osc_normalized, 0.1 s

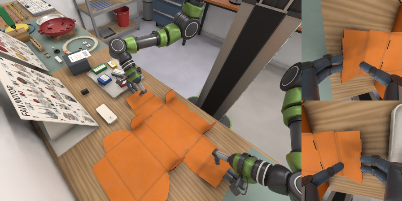R 489 -231 834, 0 24 -97, 0 -97 -24, 34, tips 0 -25 129, 12 26 131, -12 26 131. L 487 242 834, 0 -24 -97, 0 -97 24, 34, tips 0 25 130, 12 -26 131, -12 -26 131. Base. Camera 751 143 1391, -41 -43 -80, -74 68 1

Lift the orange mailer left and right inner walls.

[-0.002, 0.027, 0.021, -0.139, -0.002, -0.002, 0.70, 0.000, 0.000, 0.000, 0.000, 0.000, 0.000, 0.000, 0.000, 0.000, -0.008, -0.027, 0.020, 0.138, 0.000, 0.000, 0.71, 0.000, 0.000, 0.000, 0.000, 0.000, 0.000, 0.000, 0.008, -0.007, 0.000, 0.000, 0.000]
